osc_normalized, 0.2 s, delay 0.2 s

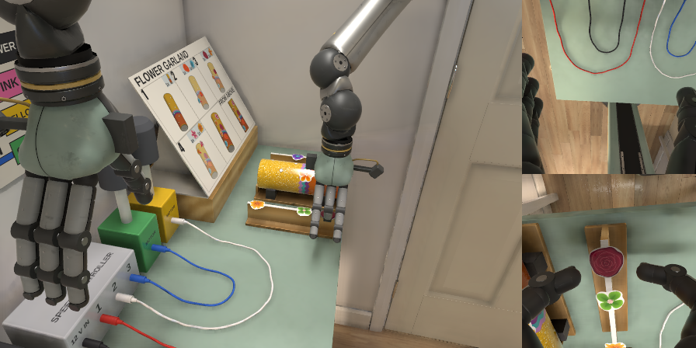R 330 -273 63, 0 0 -100, -2 100 0, 47, tips 0 -34 130, 23 101 131, 0 31 131, -23 101 131. L 537 159 308, 0 0 -100, 0 -100 0, 126, tips 0 76 145, 23 -74 147, 0 -74 147, -23 -74 147. Base. Camera 310 404 556, 21 -83 -52, -97 -25 0

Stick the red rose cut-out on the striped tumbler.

[0.001, -0.001, 0.002, 0.000, 0.000, 0.000, 0.34, 0.000, 0.018, -0.001, 0.000, 0.000, 0.000, 0.000, 0.000, 0.000, 0.000, 0.000, 0.000, 0.000, 0.000, 0.000, 0.000, 0.000, 0.000, -1.00, 0.000, 0.000, 0.000, 0.000, 0.000, 0.000, 0.000, 0.000, 0.000, 0.000, 0.000, 0.000, 0.000, 0.000, 0.000]
